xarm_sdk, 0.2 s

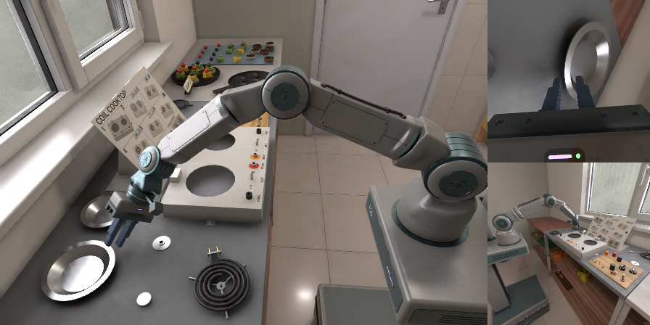R 821 88 43, 48 51 -71, 49 51 70, 22. Base. Camera 422 573 668, 11 -79 -60, -99 -10 -4
arm.set_servo_cartesian([821.3, 87.9, 43.0, 135.3, -0.4, 136.7])
arm.set_gripper_position(166)
base.move(0.0, 0.0, 0.0)

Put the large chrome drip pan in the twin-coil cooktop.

arm.set_servo_cartesian([828.4, 95.6, 33.3, 135.2, -0.3, 136.2])
